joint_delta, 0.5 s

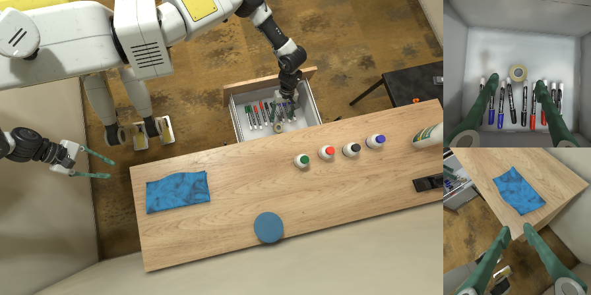R joints 138 19 -88 139 -65 -19 -33, 430 35 395, 29 54 -79, 88 -47 0, 28. L joints -34 62 46 85 -45 7 -126, 293 780 95, 40 -4 -91, -9 -100 0, 77. Torso joints 328. Camera 629 394 1238, -21 5 -98, 22 97 0

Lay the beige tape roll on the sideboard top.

R500500500501500500501500 L596537350456566497521498
